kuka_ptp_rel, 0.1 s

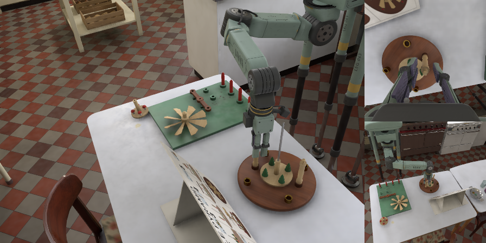R joints 14 105 -93 87 -75 89 -88, 716 283 121, 1 -1 -100, -33 -94 1, 36. Torso joints 614. Base. Camera 1193 845 846, -30 -71 -64, -89 46 -9

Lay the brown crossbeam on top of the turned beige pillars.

PTP_REL {A1 0.67, A2 1.26, A3 1.11, A4 -0.11, A5 1.06, A6 1.06, A7 1.05}
GRIP(32.3)
